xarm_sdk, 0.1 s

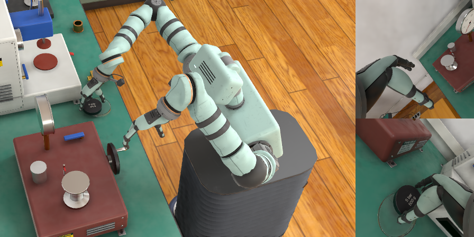R 511 -315 36, -8 6 -99, 99 11 -7, 54, tips 12 -5 104, 14 85 105, 6 38 57. L 519 211 467, 0 0 -100, -100 0 0, 81, tips 13 10 103, 18 -89 104, 3 -89 105. Camera 910 1103 1685, -31 -58 -75, -93 36 10
right.set_servo_cartesian([510.7, -314.8, 35.8, -175.8, -4.1, 95.8])
right.set_gripper_position(567)
right.move_thumb(12.4, -5.0, 104.4)
right.move_index(13.6, 85.0, 105.3)
right.move_middle(5.6, 37.6, 56.8)
left.set_servo_cartesian([518.7, 210.6, 467.1, 179.9, 0.1, -90.0])
left.set_gripper_position(850)
left.move_thumb(12.7, 10.3, 103.3)
left.move_index(17.8, -89.0, 104.3)
left.move_middle(3.4, -89.5, 105.3)

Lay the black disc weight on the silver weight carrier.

right.set_servo_cartesian([511.1, -314.7, 32.0, -178.5, -4.2, 96.0])
right.set_gripper_position(552)
right.move_thumb(12.8, -5.5, 104.4)
right.move_index(12.7, 83.6, 105.5)
right.move_middle(5.6, 36.6, 60.8)
left.set_servo_cartesian([519.0, 210.7, 466.9, 179.8, 0.1, -89.9])
